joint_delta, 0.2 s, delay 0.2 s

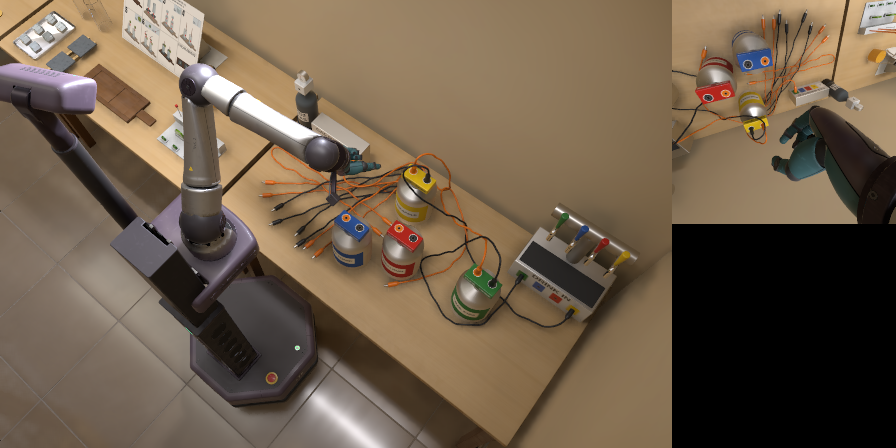R joints -32 44 -107 109 -106 -83 -34, 440 -260 1274, 73 -50 -46, -8 62 -78, 11, tips 15 28 124, 15 66 126, 7 43 74, -10 40 66, -22 39 59. Torso joints 815. Base. Camera -186 -719 2588, 31 30 -91, 63 -77 -4

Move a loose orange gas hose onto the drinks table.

R500500500500500500500501t500500500i499500499m500500500r500500500l500500500 B502507500
